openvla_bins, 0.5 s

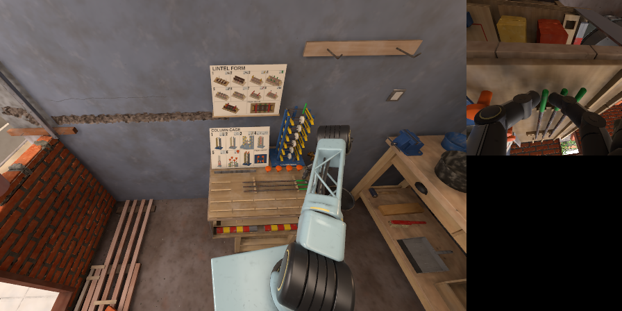R 495 158 1253, -49 70 52, 10 64 -77, 13, tips 0 -19 175, 30 124 157, 0 17 178, -30 124 157. Base. Camera 1079, 0 -67 -74

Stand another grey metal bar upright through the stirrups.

126 131 129 128 128 128 6 128 132 128 128 128 128 128 124 128 128 128 128 128 128 128
